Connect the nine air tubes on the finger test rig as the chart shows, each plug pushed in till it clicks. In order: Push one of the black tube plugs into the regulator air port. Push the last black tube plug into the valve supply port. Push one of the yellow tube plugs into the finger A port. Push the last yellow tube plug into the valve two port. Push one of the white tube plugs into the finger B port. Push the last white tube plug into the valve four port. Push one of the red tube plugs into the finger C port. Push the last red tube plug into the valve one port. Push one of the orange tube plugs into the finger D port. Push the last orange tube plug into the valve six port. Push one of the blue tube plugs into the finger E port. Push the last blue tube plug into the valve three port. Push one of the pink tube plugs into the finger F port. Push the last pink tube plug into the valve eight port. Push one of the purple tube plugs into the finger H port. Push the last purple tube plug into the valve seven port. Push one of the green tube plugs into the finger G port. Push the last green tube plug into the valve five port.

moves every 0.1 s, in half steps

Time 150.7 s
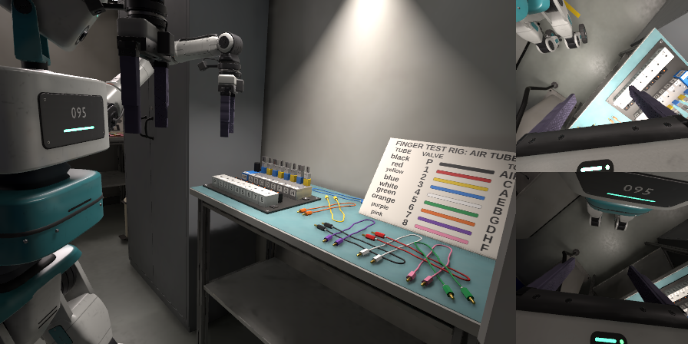C512 R452516398500600500502500600128e440461325 L479526498500600500502500600128e411468528

hold
R500494500 L500494500
R500480500e500482500 L500480500e500482500
R500464500e500464500 L500464500e500464500
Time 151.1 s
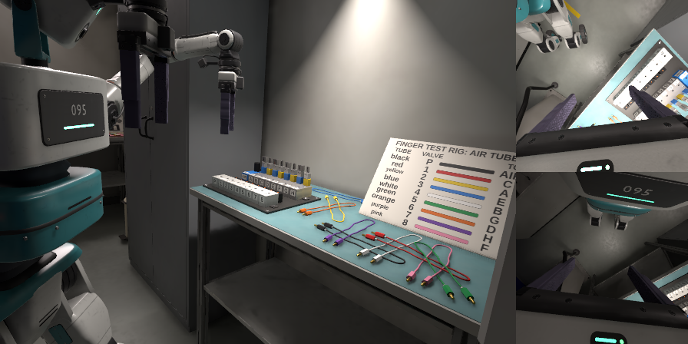C512 R452512398500600500502500600128e440460325 L479523498500600500502500600128e411466528

R500458500e500456500 L500458500e500456500
R500462500e500458500 L500462500e500460500
R500472500e502468500 L500472500e500468502
L500488500
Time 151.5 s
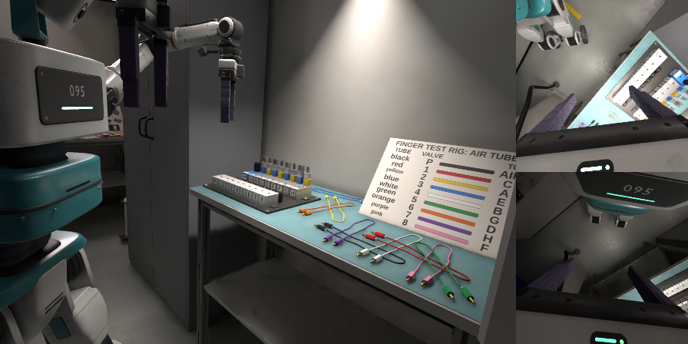C512 R452505398500600500502500600128e440451325 L479515497500600500502500600128e411457528

hold
hold
hold
hold
R485498478503510512493 L497544494489500505490
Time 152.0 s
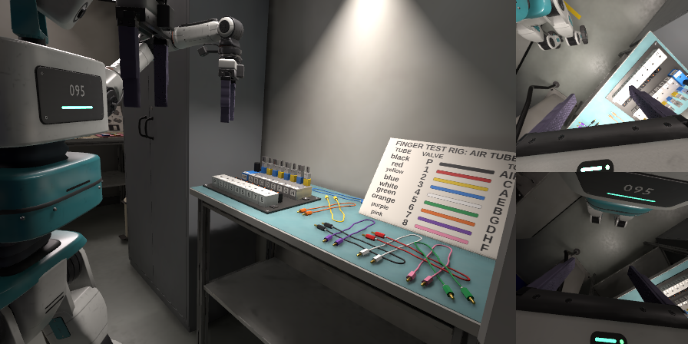C512 R452505398500600500502500600128e440451325 L479515497500600500502500600128e411457528

R471500455505520524485 L494588487477502511478
R468502453507522527500 L492606483471500513500
R467502459507520529477 L488604481471498511475
R466500468509520529500e490526451 L480604482471498511500
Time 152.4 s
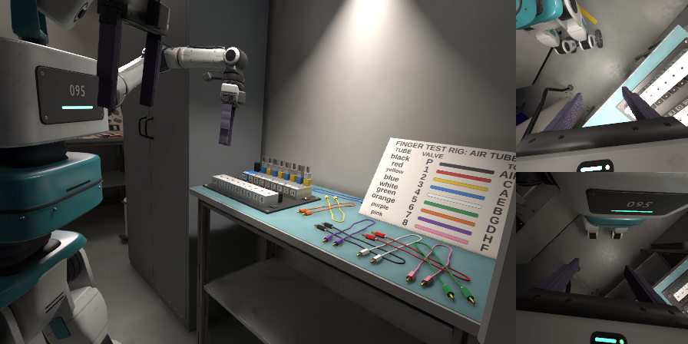C512 R447505389484598506516497599109e439457313 L478534495492598483502517599096e413469535

R467502478511522529492e487524453 L476602483471494509485
R470502485511522529500 L472600483471492507500
R475502493513520527492 L470598483471490507483
R478504501513520527500 L464596484471488507500
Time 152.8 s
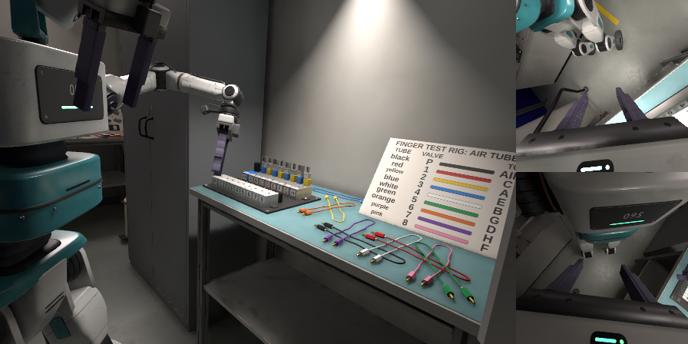C512 R439506385463591521535493593089e437463303 L471559490486590458494541591060e411484541

R480504504513520527491 L460594484472486505481
R487504512515522524500 L458592485472484503500
R492504517515522524491 L456590487474482503488
R496504521515522524500 L452588489476480503500
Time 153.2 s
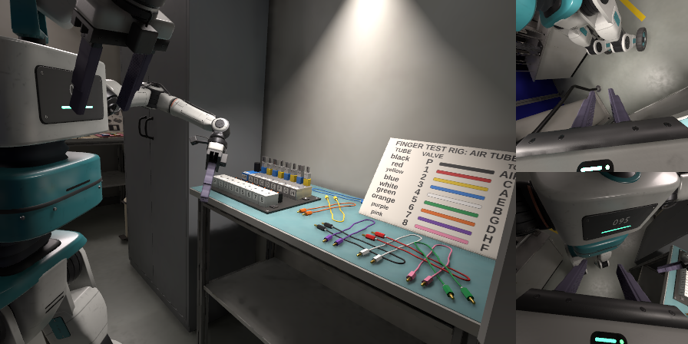C512 R436507387451579537552492585071e436470297 L462580487490578439482559578030e401501546

R501506526515524522491 L451588494478478501500
R504506532515524522500e494522485 L451588496482474498500e413586492
R508508535513526523491 L450588500484472498500
R516510536512526521500 L449586508488472497500
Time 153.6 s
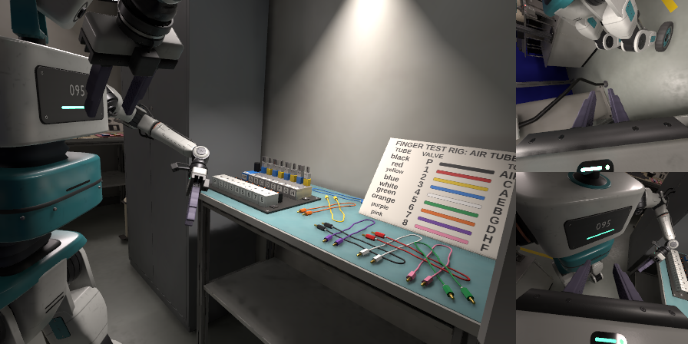C512 R437508394447565554568494573053e435476293 L451600486503567426469571563030e383519544

R521512540512526521497 L447584514492470497500
R523512544512528521500 L446584518496468496500e413544464
R527514545512530521500 L444584524500468496500e421536461
R532518547510528519500 L445582528502468498500
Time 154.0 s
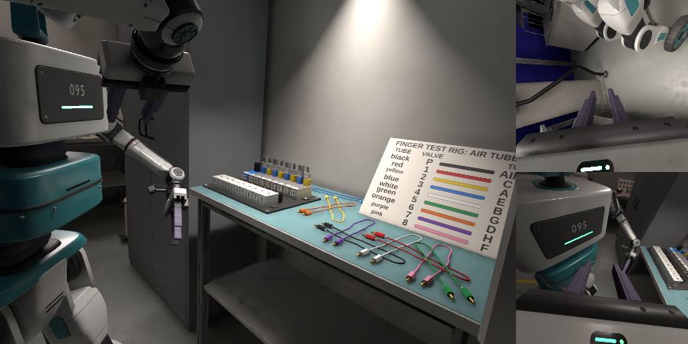C512 R442511403451551571582501557050e436482291 L439619489523563426458575551030e363531536

R534520548510528519500 L443582531506468499500
R536522552510530519500 L439582531508468499500
R538522552508532519500e513516507 L437582529510470501500
R538524552508532519500e513512509 L439582527512470503500
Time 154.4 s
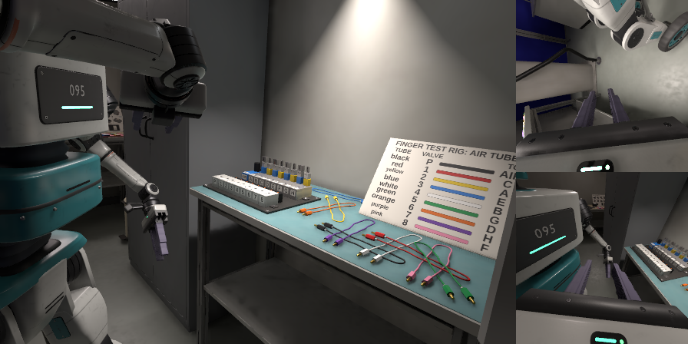C512 R450516415461539584592511538050e439486293 L425637496540566437447573543030e348538524

R538524554506530517500 L438582525514470502500
R540524554506530517500 L436584519517472504500
R538522548506530517500 L439580513517476506500e470522447
R523514528505520509500 L462550506511486505500
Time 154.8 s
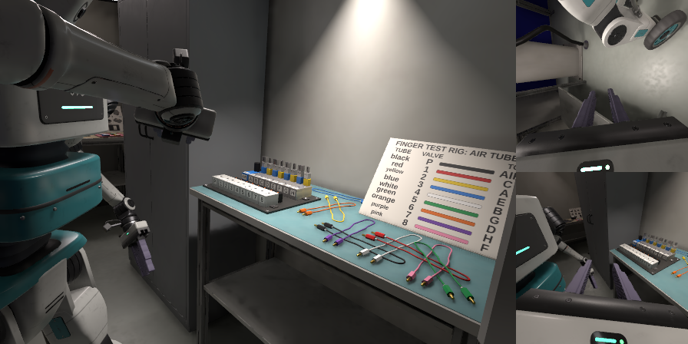C512 R458521426477530592596523517050e444490296 L412655500550574454436567538030e340544510

R507506509502506502500
hold
L500500500
R502500504500502502500 L496506500502498502500
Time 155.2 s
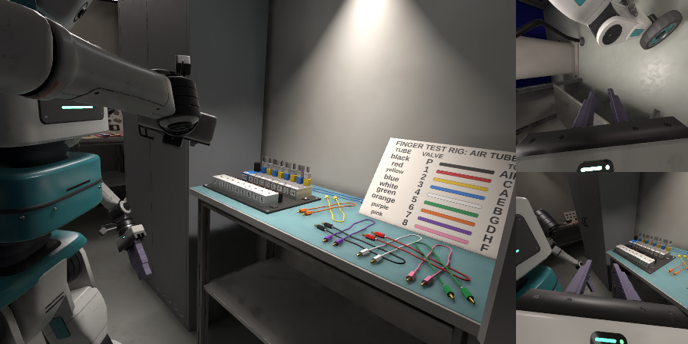C512 R459522427479529593596524514050e444491296 L410657500550575457435566538030e339545509

R517508522503514508500 L474538503511490505500
R531518543504524516500 L450574504517482508500
R534520548506528519500 L440592501523480509500
R536518546506530521500 L444588500525482511500
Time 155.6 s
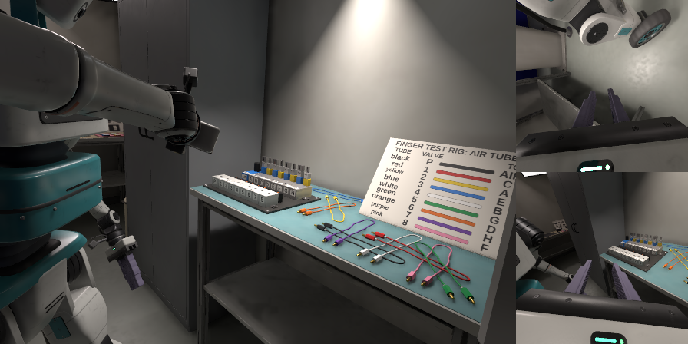C512 R465525435490525596594534501050e448494300 L401671501550582471427558537030e337550499

R533516544504530522500 L466552500517490508500
R531514543504530522500 L488516501
R527514539504530522500
R526512533504530522500
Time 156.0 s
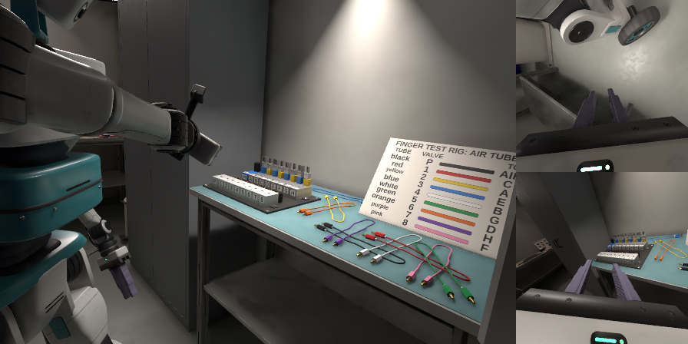C512 R472528445508521597585549482050e453498307 L397678501548585480424552538030e337553494

R524510530503528524500
R519508528501526524500
R517510524501526524500
R514512519499526524500
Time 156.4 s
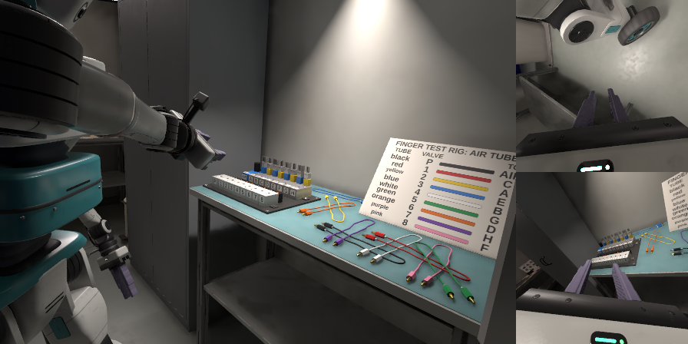C512 R476531451524523594569564467050e458499314 L397678501548585480424552538030e337553494

R512512513497526525500
R509514509495526525500
R506518501493524527500e509478529
R504518496491524525500e507472527
